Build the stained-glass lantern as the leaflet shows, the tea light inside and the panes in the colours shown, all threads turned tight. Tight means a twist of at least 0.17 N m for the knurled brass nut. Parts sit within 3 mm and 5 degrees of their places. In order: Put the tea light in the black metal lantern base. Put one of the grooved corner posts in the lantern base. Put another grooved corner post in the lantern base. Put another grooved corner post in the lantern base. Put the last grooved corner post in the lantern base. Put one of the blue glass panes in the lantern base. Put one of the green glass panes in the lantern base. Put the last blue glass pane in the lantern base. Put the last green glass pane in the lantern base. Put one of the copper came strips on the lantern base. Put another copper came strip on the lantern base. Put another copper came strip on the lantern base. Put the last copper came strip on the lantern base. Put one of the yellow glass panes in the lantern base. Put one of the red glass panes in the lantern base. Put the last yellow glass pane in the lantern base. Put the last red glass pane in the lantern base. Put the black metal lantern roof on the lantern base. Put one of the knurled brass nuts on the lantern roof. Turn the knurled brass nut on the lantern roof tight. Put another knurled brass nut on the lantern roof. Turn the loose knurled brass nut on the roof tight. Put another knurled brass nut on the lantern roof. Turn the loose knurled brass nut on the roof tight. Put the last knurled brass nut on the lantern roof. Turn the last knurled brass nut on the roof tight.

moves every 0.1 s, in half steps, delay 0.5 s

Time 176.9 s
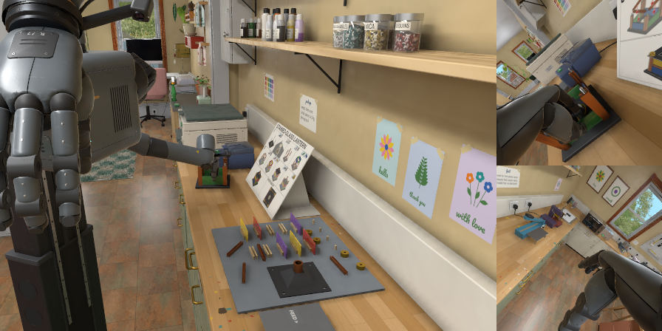C519 R459528333500600500518500402096t517487622i529606623m506607625r482607621e367499369 L463649657499599511498511401005t517463623i525442624m506442624r486457556e390580579

hold
hold
L500488500
L500472500
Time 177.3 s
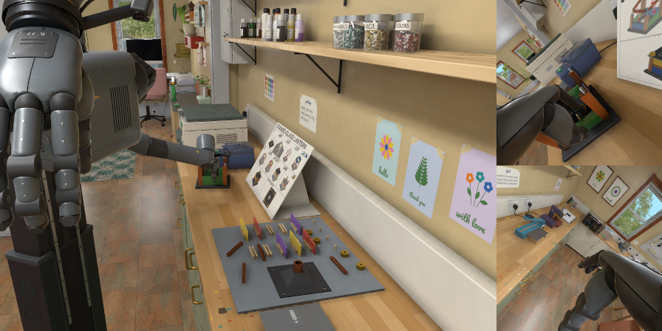C519 R459528333500600500518500402096t517487622i529606623m506607625r482607621e367499369 L463649657499599511498511401016t517470623i525437624m506437624r487460564e390580579

L500450500
L500430500
L500418500e479474517
L500422498e481472517
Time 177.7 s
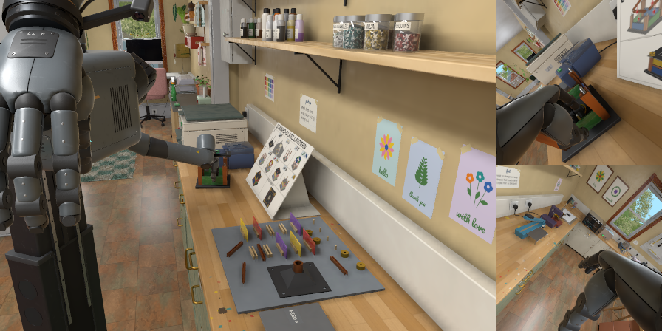C519 R459528333500600500518500402096t517487622i529606623m506607625r482607621e367499369 L463647657500599511498511401016t517470623i525437624m506437624r487460566e389580579

L500442498
L502464500
L500482502
hold
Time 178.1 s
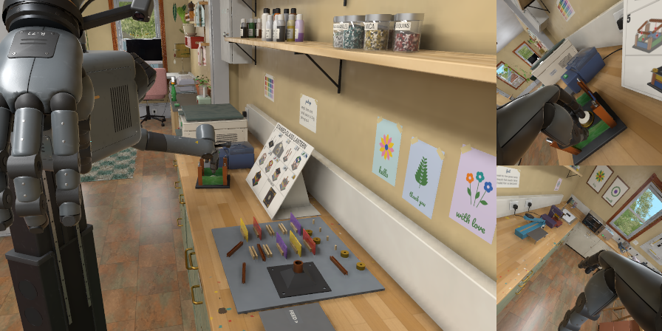C519 R459528333500600500518500402096t517487622i529606623m506607625r482607621e367499369 L463634657500599511498511401016t517470623i525437624m506437624r487460566e385576581

hold
hold
hold
Lm500499501
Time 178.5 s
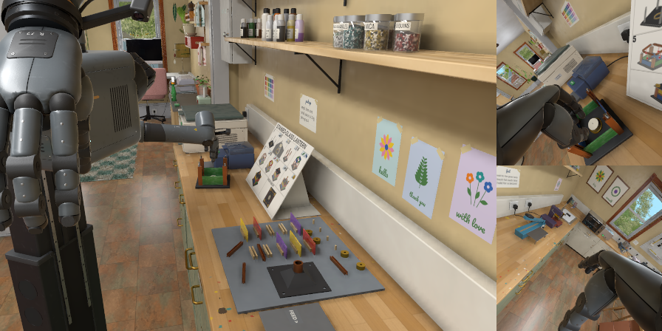C519 R459528333500600500518500402096t517487622i529606623m506607625r482607621e367499369 L463625657500599511498511401016t517470623i525437624m506437624r487460566e384573582

Lt500505501i501494502m500502498
Lt500518502i502480503m500514486
Lt500532501i503469501m500518469
Lt500536498i503467497m500515460
Lt500527496i502477496m500505467
Lm500500483
Lm500500493
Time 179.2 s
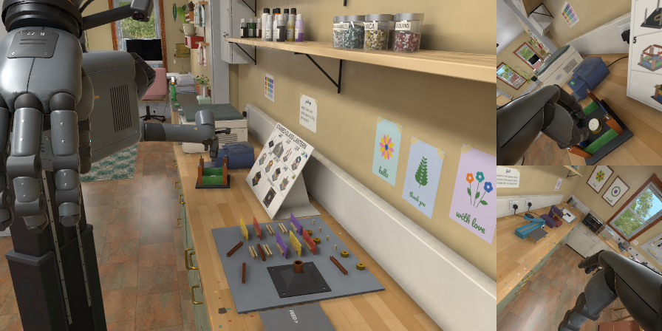C519 R459528333500600500518500402096t517487622i529606623m506607625r482607621e367499369 L463625657499599511498511401020t517472624i525433626m506439623r487460566e384573582

hold
hold
L507498488t500493502i499505502
L516496475t500486502i499512501
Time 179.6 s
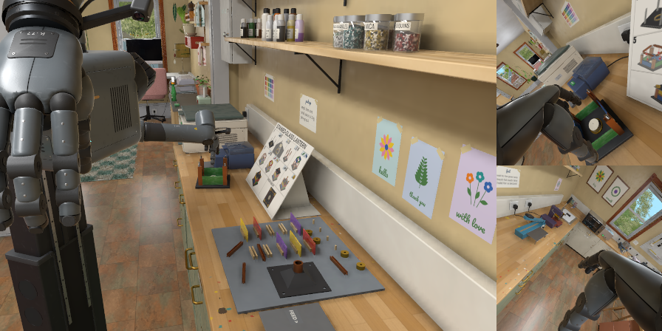C519 R459528333500600500518500402096t517487622i529606623m506607625r482607621e367499369 L463625657499599511498511401069t517511622i529395624m506456577r487460566e384573582

L529494452498502502500t500483499i498515500
L542490431498504502500t500487495i499511498
L552488405498508500500t500489489i499510491e508514493
L555490389496512500500t500488486i499512485e507514490
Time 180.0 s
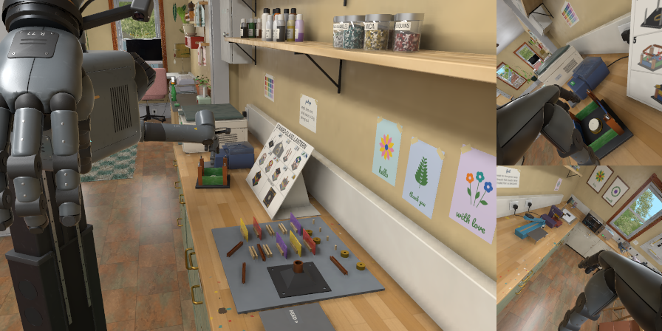C519 R459528333500600500518500402096t517487622i529606623m506607625r482607621e367499369 L464625656499599511498511401070t517512622i529395624m506456575r487460566e384574582

L552494383496518502500t500489489i499511487e509514489
L548496381496522502500t500490494i499510493e509514489
L544500377496526502500t500491498i499510498e507512490
L540502374496530504500t500489500i499511500e506508492
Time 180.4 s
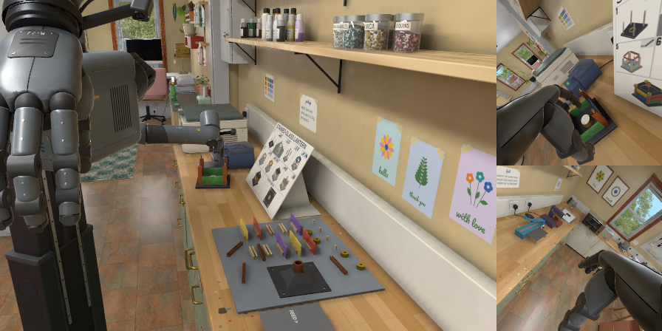C519 R459528333500600500518500402096t517487622i529606623m506607625r482607621e367499369 L472623641500599510495510401041t517492618i527413622m506457575r487460566e385576580

L536508376496534504500t501500500i500501499e504504496
L532512376496538502500t501497499i500503498m500500498r500500498e502502498
L526516373496544502500t500503500i499504500m500499500r500500501e502502502
L522520373496548504500t500498500i500504501m500500501r500500501e504500506
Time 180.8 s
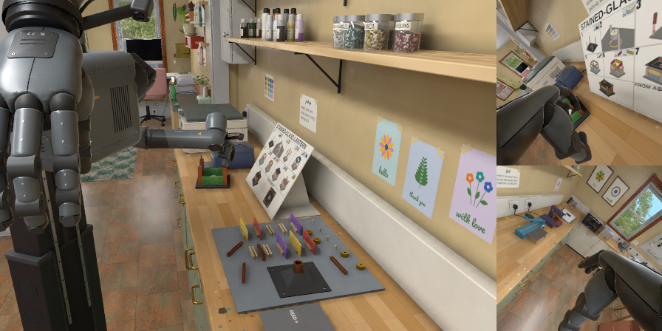C519 R459528333500600500518500402096t517487622i529606623m506607625r482607621e367499369 L482622615500600508480508402020t517479608i526428609m506457575r487460566e387579578

L518528373494552504500t500497500i500503501m500500501e505496510
L516532375494556502500t500496500e507492512
L510538374494560502500t500496500e509492517
L506542376496564502500t500497499i499505498m500500499r500500499e515492521
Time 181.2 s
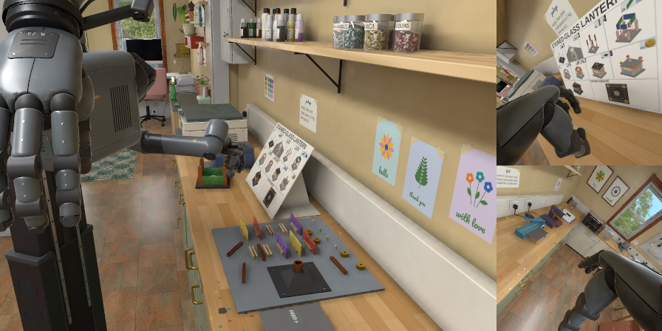C519 R459528333500600500518500402096t517487622i529606623m506607625r482607621e367499369 L489624588500600506454506412013t518475607i526434608m506456574r487460566e388580577

L500548380496568502500t499500500i500500499m500499500r500500499e522492525
L495554381494572502500t500499499i500502499m500500499e528492528
L493556393494570502500t500500501i500497501m500500501r500500501e534494526
L490554405494566502500r500500501e541496525
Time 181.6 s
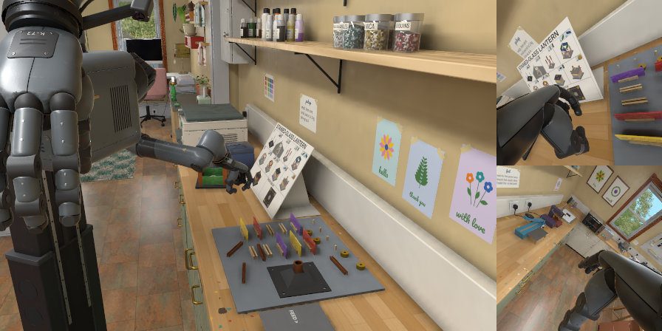C519 R459528333500600500518500402096t517487622i529606623m506607625r482607621e367498369 L492631558500600504419502442008t518471608i525437609m506456575r487460567e390579580

L491548425496554500500i500498501e539498520
L492540443496544500500
L494528464496530500500
L497516480498518500500
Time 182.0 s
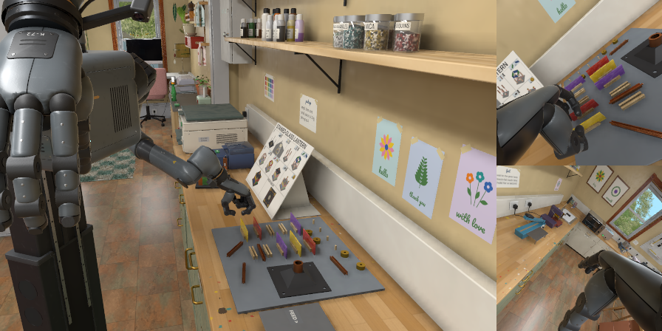C519 R459528333500600500518500402096t517487622i529606623m506607625r482607621e367499369 L492641536500600502401500483006t517470607i525439608m506456574r487460566e396578585

L499508492
hold
hold
hold
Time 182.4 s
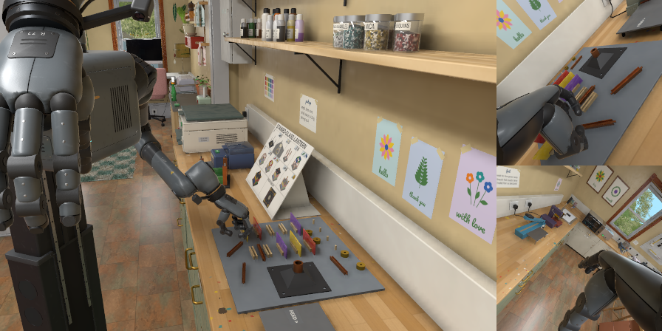C519 R459528333500600500518500402096t517487622i529606623m506607625r482607621e367499369 L490649522501600500401500515007t517470608i525437609m506456575r487460567e403578588

hold
L500500502500502500500
hold
L500500500
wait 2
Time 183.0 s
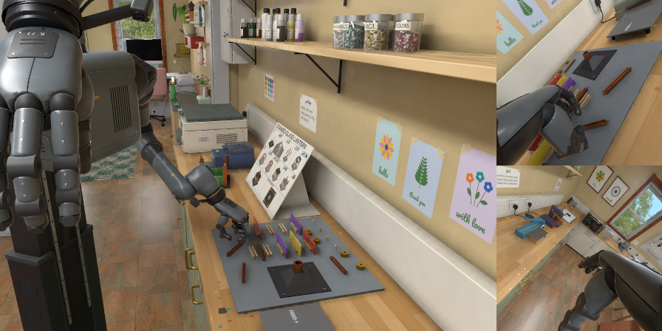C519 R459528333500600500518500402096t517487622i529606623m506607625r482607621e367499369 L490650521500600500402500518007t517470608i525437609m506456575r487460567e404579588

L502514500
L502528498
L500536498
L500538500
L500530502
L500520500
